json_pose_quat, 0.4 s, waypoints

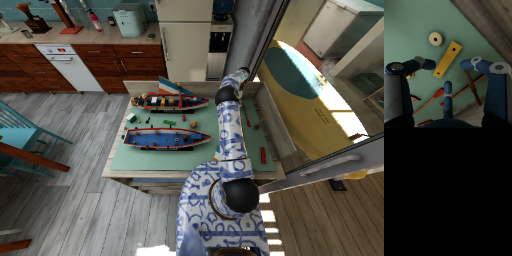R 667 -140 902, 1 1 -100, 13 -99 -1, 52, tips 0 -34 135, 29 17 135, -30 17 135. Base. Head 0 57. Camera 10 151 1594, 55 0 -84, 0 -100 0
{"arm": {"position": [0.667, -0.140, 0.902], "rotation": [0.005, -0.998, -0.067, -0.007], "gripper": 0.052, "thumb": [0.000, -0.034, 0.135], "index": [0.029, 0.017, 0.135], "middle": [-0.030, 0.017, 0.135]}, "base": [0.000, 0.000, 0.000], "head": [-0.003, 0.993]}

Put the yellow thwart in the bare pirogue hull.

{"arm": {"position": [0.666, -0.141, 0.865], "rotation": [0.001, -0.998, -0.063, -0.005], "gripper": 0.046, "thumb": [0.000, -0.030, 0.133], "index": [0.026, 0.015, 0.134], "middle": [-0.026, 0.014, 0.134]}}
